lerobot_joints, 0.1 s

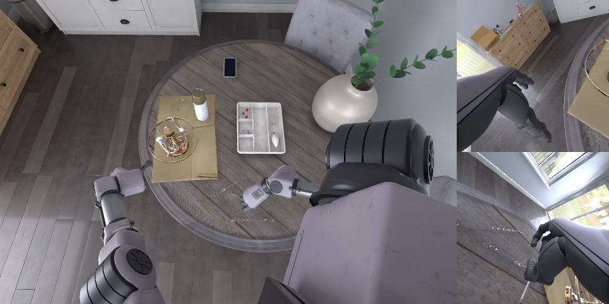R joints -45 10 111 55 -41 -102, 169 -219 81, 34 -6 -94, 34 94 7, 13, tips 16 27 108, 23 66 110, 5 44 74, -11 40 66, -27 38 60. L joints 56 -22 2 136 31 -132, 618 -84 171, 0 0 -100, -100 0 0, 96, tips 15 12 123, 26 -105 124, 5 -106 125, -16 -106 122, -40 -102 103. Torso joints 655. Base. Camera 183 -52 983, 15 -34 -93, -91 -41 0
{"right_j1.pos": -44.5, "right_j2.pos": 10.0, "right_j3.pos": 111.4, "right_j4.pos": 55.1, "right_j5.pos": -41.2, "right_j6.pos": -101.6, "right_grip.pos": 13, "right_thumb_x.pos": 15.6, "right_thumb_y.pos": 27.0, "right_thumb_z.pos": 108.3, "right_index_x.pos": 22.6, "right_index_y.pos": 66.2, "right_index_z.pos": 109.5, "right_middle_x.pos": 5.0, "right_middle_y.pos": 43.6, "right_middle_z.pos": 74.1, "right_ring_x.pos": -11.3, "right_ring_y.pos": 40.5, "right_ring_z.pos": 66.0, "right_little_x.pos": -27.1, "right_little_y.pos": 37.8, "right_little_z.pos": 59.6, "left_j1.pos": 56.5, "left_j2.pos": -22.5, "left_j3.pos": 2.2, "left_j4.pos": 135.6, "left_j5.pos": 31.0, "left_j6.pos": -132.1, "left_grip.pos": 100, "left_thumb_x.pos": 15.0, "left_thumb_y.pos": 12.0, "left_thumb_z.pos": 123.1, "left_index_x.pos": 25.9, "left_index_y.pos": -105.4, "left_index_z.pos": 124.4, "left_middle_x.pos": 5.0, "left_middle_y.pos": -106.2, "left_middle_z.pos": 125.3, "left_ring_x.pos": -16.1, "left_ring_y.pos": -106.3, "left_ring_z.pos": 121.7, "left_little_x.pos": -39.7, "left_little_y.pos": -102.0, "left_little_z.pos": 103.2, "t1.pos": 655.2, "forward.pos": 0.0, "left.pos": 0.0, "turn_left.pos": 0.0}

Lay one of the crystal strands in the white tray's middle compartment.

{"right_j1.pos": -43.8, "right_j2.pos": 9.1, "right_j3.pos": 109.4, "right_j4.pos": 55.7, "right_j5.pos": -40.6, "right_j6.pos": -103.0, "right_grip.pos": 13, "right_thumb_x.pos": 15.6, "right_thumb_y.pos": 26.9, "right_thumb_z.pos": 108.3, "right_index_x.pos": 22.4, "right_index_y.pos": 66.4, "right_index_z.pos": 109.6, "right_middle_x.pos": 5.0, "right_middle_y.pos": 43.6, "right_middle_z.pos": 74.2, "right_ring_x.pos": -11.3, "right_ring_y.pos": 40.6, "right_ring_z.pos": 66.1, "right_little_x.pos": -27.1, "right_little_y.pos": 37.8, "right_little_z.pos": 58.9, "left_j1.pos": 56.6, "left_j2.pos": -22.4, "left_j3.pos": 2.0, "left_j4.pos": 135.5, "left_j5.pos": 30.9, "left_j6.pos": -132.0, "left_grip.pos": 100, "left_thumb_x.pos": 15.0, "left_thumb_y.pos": 11.9, "left_thumb_z.pos": 123.1, "left_index_x.pos": 25.9, "left_index_y.pos": -105.4, "left_index_z.pos": 124.4, "left_middle_x.pos": 5.0, "left_middle_y.pos": -106.2, "left_middle_z.pos": 125.3, "left_ring_x.pos": -16.1, "left_ring_y.pos": -106.3, "left_ring_z.pos": 121.7, "left_little_x.pos": -39.7, "left_little_y.pos": -102.0, "left_little_z.pos": 103.2, "t1.pos": 655.1, "forward.pos": 0.1, "left.pos": 0.1, "turn_left.pos": 0.0}
